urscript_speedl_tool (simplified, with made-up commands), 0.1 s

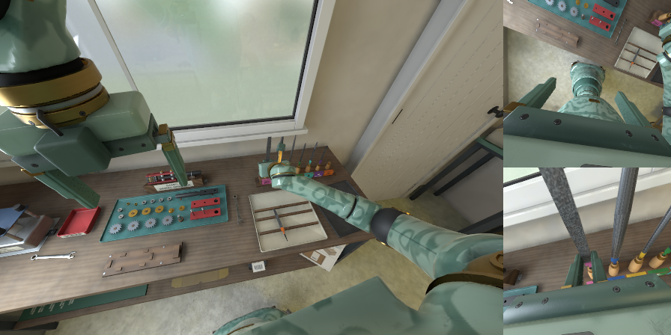R 69 506 510, -15 51 85, 98 0 17, 16. L -162 193 144, 1 100 1, 95 -1 31, 110. Base. Camera 1349, 0 73 69, 100 0 0

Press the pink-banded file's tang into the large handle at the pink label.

right: speedl(in_tool([-0.051, 0.001, 0.026, 0.00, 0.00, 0.00]), a=5)
right: rq_move(255)
left: speedl(in_tool([0.000, 0.000, 0.000, 0.00, 0.00, 0.00]), a=5)
left: rq_move(0)
set_base([0.000, 0.000, 0.00])
